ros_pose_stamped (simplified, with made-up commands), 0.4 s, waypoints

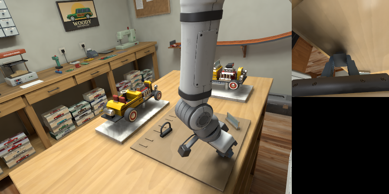R 327 -32 34, -21 -48 -85, 92 -39 0, 29. Camera 213 403 451, 62 -66 -43, -77 -62 -15
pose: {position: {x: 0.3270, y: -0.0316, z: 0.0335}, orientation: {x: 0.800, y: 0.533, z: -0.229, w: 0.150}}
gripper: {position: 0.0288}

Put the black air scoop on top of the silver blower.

pose: {position: {x: 0.4459, y: -0.0663, z: 0.1137}, orientation: {x: 0.770, y: 0.578, z: -0.218, w: 0.160}}
gripper: {position: 0.0000}
